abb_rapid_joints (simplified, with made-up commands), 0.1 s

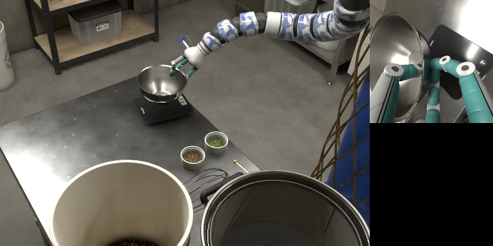R joints 52 -3 23 26 67 -16 142, 438 -649 161, 69 -27 -67, -68 8 -73, 0, tips 0 -10 144, 10 0 142, 2 5 138. Torso joints 865. Camera 1250 560 1233, -43 -60 -67, -82 57 3
MoveAbsJ [52.0,-2.6,23.0,25.9,66.6,-15.9,141.5], v10, fine, tool0;
g_MoveTo 0.2;
Set_thumb [0.0,-9.5,143.7];
Set_index [9.5,-0.3,141.9];
Set_middle [1.7,5.0,138.0];
Set_torso [865.3];

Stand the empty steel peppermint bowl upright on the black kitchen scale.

MoveAbsJ [50.4,-2.0,22.5,25.1,60.5,-16.5,147.2], v200, fine, tool0;
g_MoveTo 16.5;
Set_thumb [0.0,10.5,130.2];
Set_index [-16.4,-9.4,122.4];
Set_middle [15.1,-11.5,123.1];
